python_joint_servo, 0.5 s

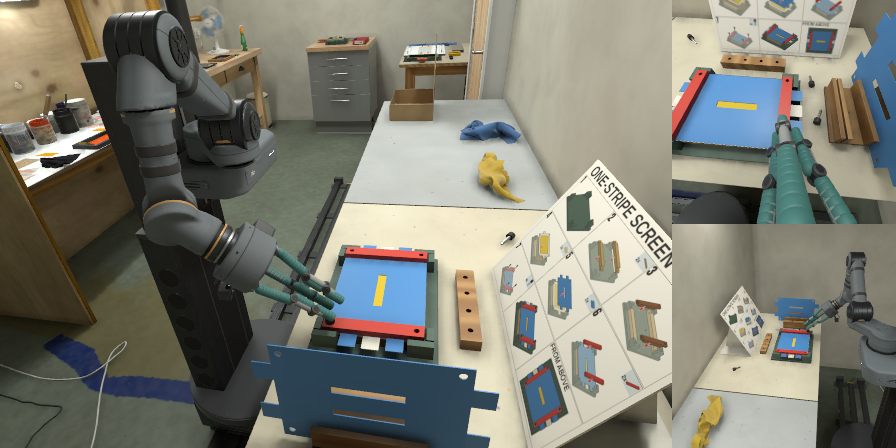R joints 45 38 44 127 62 60 136, 427 -363 94, 75 15 -64, 55 -68 48, 21. Torso joints 771. Base. Camera 583 -860 572, -22 83 -52, 97 22 -7
arm.servo_j([0.785, 0.670, 0.773, 2.211, 1.084, 1.043, 2.379])
arm.gripper.move(0.021)
torso.move(0.771)
base.move(0.000, 0.000, 0.000)

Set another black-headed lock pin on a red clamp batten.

arm.servo_j([0.593, 0.760, 0.687, 2.141, 1.205, 0.801, 1.885])
arm.gripper.move(0.029)
